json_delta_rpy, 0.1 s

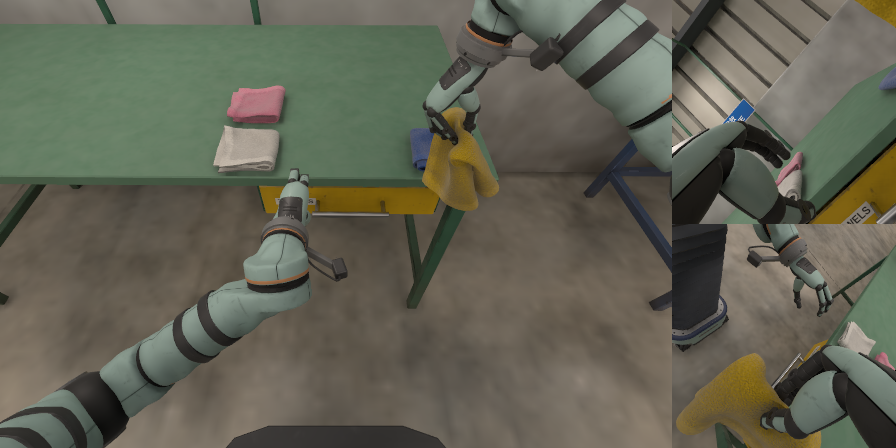R 554 -183 1024, 0 -42 -91, 0 91 -42, 7, tips 12 22 105, 18 41 105, 4 42 106. L 522 59 908, 64 0 -77, -77 -1 -64, 48, tips 12 -9 104, 18 -70 105, 4 -70 105. Base. Head 0 45. Camera 149 0 1342, 60 0 -80, 0 -100 0

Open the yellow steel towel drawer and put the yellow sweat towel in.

{"right": {"position": {"x": -0.2, "y": -0.3, "z": -2.1}, "grip": 0.00}, "left": {"position": {"x": -0.5, "y": -0.3, "z": -1.8}}}
